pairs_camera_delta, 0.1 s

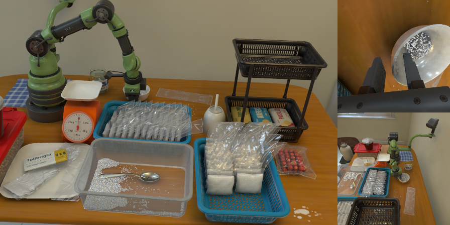R -135 -61 1403, -2 64 76, 7 -76 64, 34. Camera 762, 3 -84 -55

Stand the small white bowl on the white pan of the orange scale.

position x=+0 y=+0 z=+0 grip=-6
